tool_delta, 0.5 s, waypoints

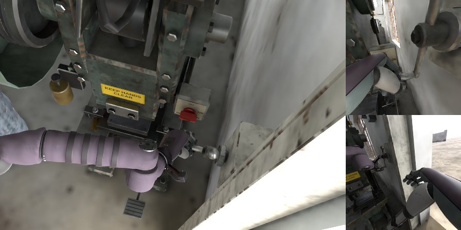R -29 902 -76, -14 65 75, 92 -18 33, 114, tips 15 -24 137, 21 109 141, 4 109 141, -13 110 136, -28 111 118. L 167 965 349, 59 80 11, -23 30 -92, 0, tips 18 -52 130, 20 -35 63, 5 -31 116, -7 -24 101, -23 -26 89. Camera 1940, 9 90 43, 100 -10 0

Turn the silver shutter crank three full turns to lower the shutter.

R501502502 L546404427505500503500t494480488i500500510m500504493r502505491l500502498
